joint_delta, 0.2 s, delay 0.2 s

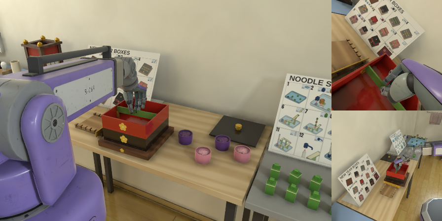R joints -17 80 60 0 -45 0, 655 195 130, -3 -2 -100, 96 28 -4, 0, tips 16 40 122, 21 56 121, 3 51 122, -12 48 119, -28 52 106. Torso joints 691. Base. Camera -148 -381 619, 79 42 -45, 47 -88 0

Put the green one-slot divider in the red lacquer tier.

R500497500500504499500t498519491i499489496m502491495r500499499 B500500500
